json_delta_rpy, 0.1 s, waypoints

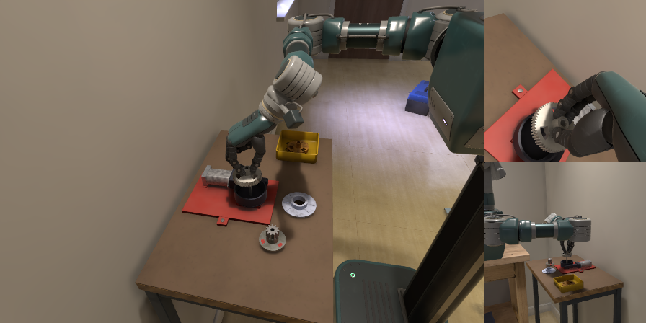R 494 116 113, 0 1 -100, 98 21 0, 8, tips 16 35 124, 24 57 125, 7 59 126, -10 43 56, -22 41 51. Base. Camera 372 604 521, 21 -76 -61, -97 -22 -6

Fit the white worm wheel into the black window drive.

{"arm": {"position": {"x": -2.0, "y": -4.5, "z": -3.8}, "rotation": {"roll": -0.2, "pitch": 0.4, "yaw": -1.1}, "grip": 0.00, "thumb": {"thumb_x": 1.2, "thumb_y": 18.2, "thumb_z": -6.5}, "index": {"index_x": -2.1, "index_y": -8.4, "index_z": -3.2}, "middle": {"middle_x": -0.7, "middle_y": -10.1, "middle_z": -4.9}, "ring": {"ring_x": -0.3, "ring_y": -0.5, "ring_z": 0.2}, "little": {"little_x": 0.6, "little_y": -0.7, "little_z": 1.0}}}
